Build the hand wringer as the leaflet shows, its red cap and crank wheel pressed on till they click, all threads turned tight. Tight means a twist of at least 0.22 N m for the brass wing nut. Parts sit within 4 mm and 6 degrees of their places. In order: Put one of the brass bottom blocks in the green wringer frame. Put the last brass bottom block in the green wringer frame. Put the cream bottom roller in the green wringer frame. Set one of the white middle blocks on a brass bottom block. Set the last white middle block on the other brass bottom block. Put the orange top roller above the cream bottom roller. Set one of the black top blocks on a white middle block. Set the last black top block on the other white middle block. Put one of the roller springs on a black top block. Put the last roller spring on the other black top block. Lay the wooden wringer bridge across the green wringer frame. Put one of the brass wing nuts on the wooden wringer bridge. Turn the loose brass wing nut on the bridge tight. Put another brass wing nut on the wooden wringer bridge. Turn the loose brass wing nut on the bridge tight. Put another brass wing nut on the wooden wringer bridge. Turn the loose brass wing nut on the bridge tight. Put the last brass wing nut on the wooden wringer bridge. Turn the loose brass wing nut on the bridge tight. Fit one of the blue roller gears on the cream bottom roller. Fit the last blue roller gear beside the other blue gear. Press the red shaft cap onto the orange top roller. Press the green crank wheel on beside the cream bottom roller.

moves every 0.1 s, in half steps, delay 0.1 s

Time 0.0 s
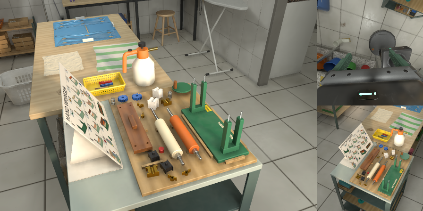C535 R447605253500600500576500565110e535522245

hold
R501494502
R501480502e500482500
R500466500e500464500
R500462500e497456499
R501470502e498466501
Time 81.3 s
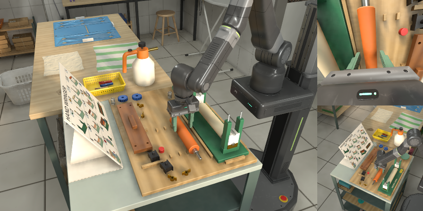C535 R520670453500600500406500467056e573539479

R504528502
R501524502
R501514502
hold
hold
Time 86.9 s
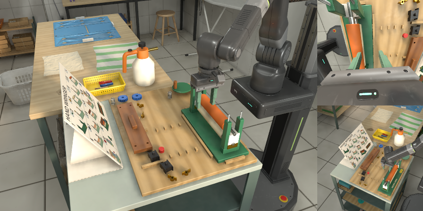C535 R539641450500600500407500463047e596523492

R432494424500494500500
R432504424498494501500
R435514425498492501500
R438528430498492501500
R443544434498492501500
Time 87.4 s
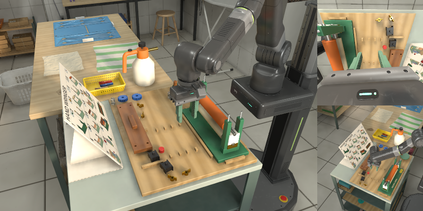C535 R521641431500600500409500458047e583535477

R448560440498494501500
R456574449498494501500
R462578459498494501500
R470574469499494503500
R482564481
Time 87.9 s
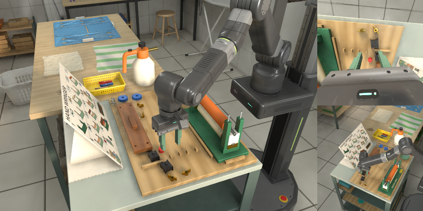C535 R506659413501600499412500452047e570554463

R493550492
R500530500
hold
hold
hold
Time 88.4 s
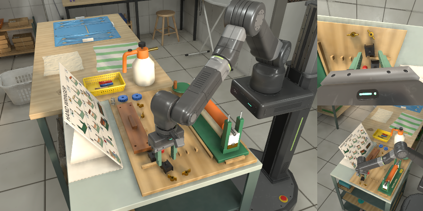C535 R503671410499600499413499450047e566562458

hold
R501506502501500497500
R502516503
R502522503
R502520503
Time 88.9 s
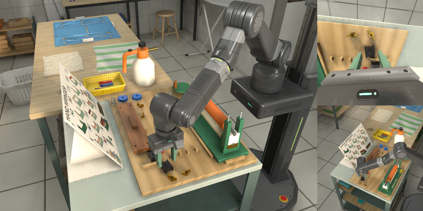C535 R503673410501600500413500450047e565563458

R501518502
R501516502
R501510502
hold
hold
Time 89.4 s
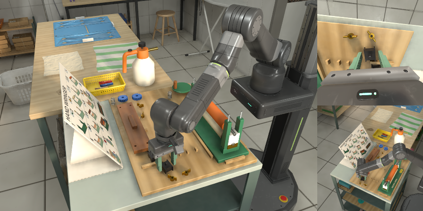C535 R503677410501600500413500450047e564566456

R501498502500500500460
R501498502500500500460
R501498502500500500460
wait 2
R502498503500500500469
R502494503
R502474503
